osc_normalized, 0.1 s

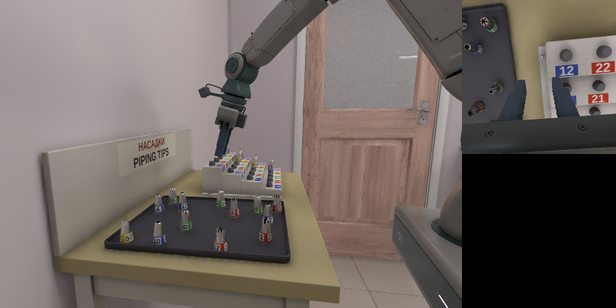R 584 -172 130, 26 4 -97, 14 -99 0, 33. Camera 336 484 233, 31 -94 -16, -95 -31 -1

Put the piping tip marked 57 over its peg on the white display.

[0.026, 0.139, -0.019, 0.000, 0.000, 0.000, 0.41]
